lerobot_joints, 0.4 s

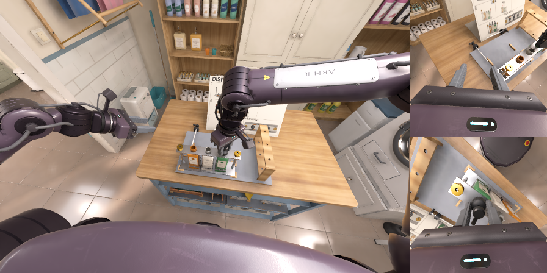R joints 114 17 -111 106 -70 19 135, 425 -25 1058, 0 0 -100, -68 74 0, 31. L joints 131 107 -123 132 -53 6 -101, 453 276 1127, 59 -49 -64, -64 -77 0, 50. Torso joints 808. Base. Camera 129 13 1512, 61 8 -79, 13 -99 0
{"right_j1.pos": 114.4, "right_j2.pos": 16.9, "right_j3.pos": -111.1, "right_j4.pos": 106.0, "right_j5.pos": -70.3, "right_j6.pos": 18.7, "right_j7.pos": 135.5, "right_grip.pos": 28, "left_j1.pos": 131.3, "left_j2.pos": 107.2, "left_j3.pos": -123.4, "left_j4.pos": 131.6, "left_j5.pos": -53.2, "left_j6.pos": 6.2, "left_j7.pos": -100.8, "left_grip.pos": 45, "t1.pos": 808.2, "forward.pos": 0.0, "left.pos": 0.0, "turn_left.pos": 0.0}

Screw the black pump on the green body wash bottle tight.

{"right_j1.pos": 112.9, "right_j2.pos": 17.2, "right_j3.pos": -109.6, "right_j4.pos": 105.9, "right_j5.pos": -72.1, "right_j6.pos": 17.3, "right_j7.pos": 156.0, "right_grip.pos": 56, "left_j1.pos": 131.3, "left_j2.pos": 107.2, "left_j3.pos": -123.4, "left_j4.pos": 131.6, "left_j5.pos": -53.2, "left_j6.pos": 6.2, "left_j7.pos": -100.9, "left_grip.pos": 45, "t1.pos": 808.7, "forward.pos": 0.1, "left.pos": -0.1, "turn_left.pos": 0.0}
